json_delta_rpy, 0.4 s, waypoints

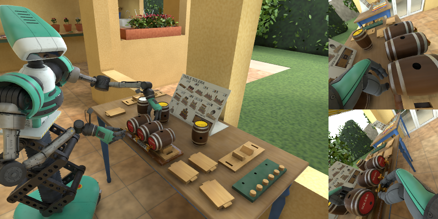R 460 -61 95, 71 64 -29, 62 -76 -17, 4, tips 15 35 124, 24 54 126, 6 55 126, -10 43 56, -22 42 51. L 619 104 68, -22 -16 -96, -79 61 8, 16, tips 16 -31 125, 23 -62 125, 6 -62 125, -10 -40 66, -21 -39 60. Base. Camera 611 -1045 712, 7 89 -44, 100 -6 2

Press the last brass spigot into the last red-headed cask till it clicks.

{"right": {"position": {"x": -5.2, "y": 44.8, "z": -34.1}, "rotation": {"roll": 5.9, "pitch": -3.1, "yaw": -2.9}, "grip": 0.00, "thumb": {"thumb_x": 2.2, "thumb_y": 10.5, "thumb_z": -3.2}, "index": {"index_x": -1.5, "index_y": -6.3, "index_z": -3.0}, "middle": {"middle_x": -0.1, "middle_y": -3.6, "middle_z": -1.5}, "ring": {"ring_x": -0.1, "ring_y": 0.2, "ring_z": 0.0}, "little": {"little_x": 0.6, "little_y": -0.5, "little_z": 0.3}}, "left": {"position": {"x": 0.1, "y": 0.0, "z": 0.3}, "rotation": {"roll": 0.0, "pitch": -0.1, "yaw": 0.1}, "thumb": {"thumb_x": -0.1, "thumb_y": 0.0, "thumb_z": 0.0}, "middle": {"middle_x": -0.3, "middle_y": 0.1, "middle_z": 0.0}, "ring": {"ring_x": 0.0, "ring_y": -0.1, "ring_z": 0.0}, "little": {"little_x": 0.3, "little_y": 0.1, "little_z": 0.1}}}
